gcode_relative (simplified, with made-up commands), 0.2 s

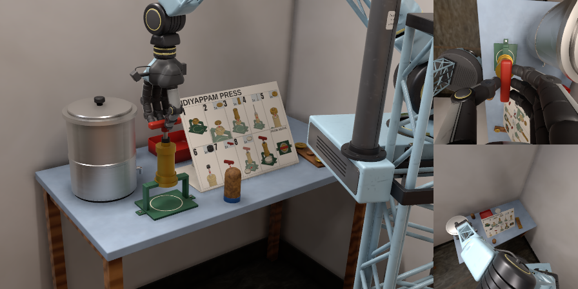R 410 558 271, 0 1 -100, 91 42 1, 15, tips 0 -20 175, 30 18 178, 0 18 177, -30 19 177. Camera -955 686 768, 90 -18 -38, -19 -98 3

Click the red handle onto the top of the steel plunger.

G91 G1 X-1.1 Y-0.4 Z-3.4 A-0.3 B-0.1 C0.0 S0.4
